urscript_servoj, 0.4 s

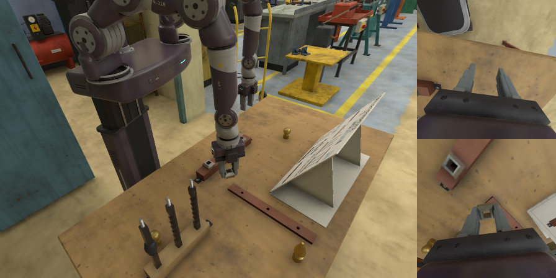R joints -9 52 36 87 -2 4 64, 405 -137 79, 2 0 -100, 80 61 1, 33. L joints 30 50 43 88 -22 -1 -27, 330 342 67, 0 -1 -100, 33 94 -1, 48. Torso joints 880. Base. Camera 588 -657 629, -35 72 -60, 91 40 -5
servoj([-0.1509, 0.9134, 0.6302, 1.5159, -0.0394, 0.0618, 1.1097]) # right
rq_move(165) # right
servoj([0.5194, 0.8733, 0.7487, 1.5342, -0.3856, -0.0122, -0.4752]) # left
rq_move(124) # left
set_torso([0.880])
set_base([0.000, 0.000, 0.0000])

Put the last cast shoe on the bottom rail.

servoj([-0.4443, 0.8512, 0.6416, 1.5920, -0.0274, 0.0399, 1.0153]) # right
rq_move(255) # right
servoj([0.5197, 0.8750, 0.7461, 1.5363, -0.3862, -0.0137, -0.4751]) # left
set_base([0.000, 0.000, 0.0001])
